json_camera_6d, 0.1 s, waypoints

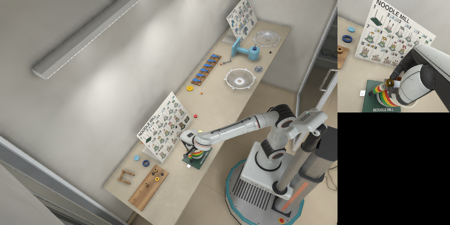R 127 226 1475, 15 59 80, -55 -62 56, 9, tips 15 44 176, 22 84 178, 9 63 93, -14 59 82, -31 58 75. Base. Camera 1527, -16 -58 -80
{"arm": {"position": [0.127, 0.226, 1.475], "rotation": [-0.820, 0.525, -0.228, -0.551, -0.617, 0.562], "gripper": 0.009, "thumb": [0.015, 0.044, 0.176], "index": [0.022, 0.084, 0.178], "middle": [0.009, 0.063, 0.093], "ring": [-0.014, 0.059, 0.082], "little": [-0.031, 0.058, 0.075]}, "base": [0.000, 0.000, 0.000]}

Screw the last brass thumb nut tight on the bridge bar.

{"arm": {"position": [0.126, 0.228, 1.475], "rotation": [-0.820, 0.527, -0.226, -0.551, -0.616, 0.563], "gripper": 0.011, "thumb": [0.016, 0.042, 0.176], "index": [0.022, 0.087, 0.178], "middle": [0.009, 0.063, 0.094], "ring": [-0.014, 0.060, 0.084], "little": [-0.031, 0.058, 0.076]}, "base": [0.000, 0.000, 0.000]}
